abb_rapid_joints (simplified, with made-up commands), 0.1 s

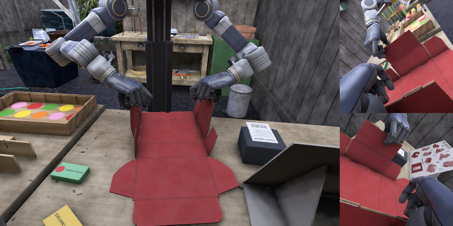R joints 55 57 -82 90 91 -60 -48, 494 -110 127, 8 20 -98, 33 92 22, 27, tips 16 18 107, 16 75 107, 6 44 74, -10 41 66, -21 39 60. L joints 56 52 -76 84 103 -74 -71, 465 121 128, 2 -33 -94, -6 94 -33, 27, tips 16 -18 107, 16 -75 108, 6 -43 75, -10 -41 67, -22 -39 60. Torso joints 587. Base. Camera 1087 -71 445, -86 11 -49, 11 99 2
T_ROB_R: MoveAbsJ [55.2,56.6,-82.1,90.1,90.6,-59.5,-47.8], v10, fine, tool0;
T_ROB_R: g_MoveTo 26.7;
T_ROB_R: Set_thumb [15.9,17.6,107.0];
T_ROB_R: Set_index [16.3,75.1,107.3];
T_ROB_R: Set_middle [6.3,43.5,74.2];
T_ROB_R: Set_ring [-10.0,41.0,66.3];
T_ROB_R: Set_little [-21.5,39.3,59.8];
T_ROB_L: MoveAbsJ [56.3,52.0,-76.4,83.8,102.6,-74.2,-70.6], v10, fine, tool0;
T_ROB_L: g_MoveTo 26.6;
T_ROB_L: Set_thumb [15.8,-17.7,106.7];
T_ROB_L: Set_index [16.5,-75.1,107.8];
T_ROB_L: Set_middle [5.9,-43.4,74.7];
T_ROB_L: Set_ring [-10.0,-40.6,66.7];
T_ROB_L: Set_little [-21.5,-39.4,60.1];
Set_torso [587.0];
Set_base [0.0,0.0,0.0];

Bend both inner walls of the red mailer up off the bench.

T_ROB_R: MoveAbsJ [57.9,55.8,-82.3,89.5,91.3,-61.1,-50.2], v150, fine, tool0;
T_ROB_R: g_MoveTo 25.0;
T_ROB_R: Set_thumb [16.6,19.0,106.2];
T_ROB_R: Set_index [15.9,75.1,107.2];
T_ROB_R: Set_middle [6.3,43.5,74.7];
T_ROB_R: Set_ring [-10.0,40.5,66.2];
T_ROB_R: Set_little [-21.2,39.3,59.8];
T_ROB_L: MoveAbsJ [57.8,52.1,-75.9,81.9,103.1,-76.4,-73.2], v80, fine, tool0;
T_ROB_L: g_MoveTo 25.4;
T_ROB_L: Set_thumb [16.0,-19.1,106.2];
T_ROB_L: Set_middle [6.7,-43.8,74.1];
T_ROB_L: Set_ring [-10.0,-39.9,66.5];
T_ROB_L: Set_little [-21.3,-39.3,60.1];
